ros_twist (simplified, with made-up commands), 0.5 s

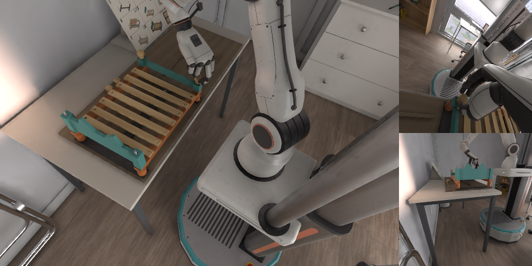R 431 -200 941, 1 1 -100, -97 24 0, 28, tips 21 41 177, 34 90 178, 9 91 178, -15 61 80, -31 59 72. Base. Camera 82 421 1617, 24 -48 -84, -83 -55 8

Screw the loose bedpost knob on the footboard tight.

twist: {linear: {x: 0.000, y: 0.000, z: 0.002}, angular: {x: -0.02, y: -0.01, z: 1.92}}
gripper: {position: 0.035}
thumb: {thumb_x: 0.001, thumb_y: -0.006, thumb_z: 0.000}
index: {index_x: 0.000, index_y: 0.007, index_z: 0.000}
middle: {middle_x: 0.000, middle_y: 0.006, middle_z: 0.000}
ring: {ring_x: 0.000, ring_y: -0.005, ring_z: 0.019}
little: {little_x: 0.000, little_y: -0.006, little_z: 0.016}
cmd_vel: {linear: {x: 0.000, y: 0.000}, angular: {z: 0.000}}
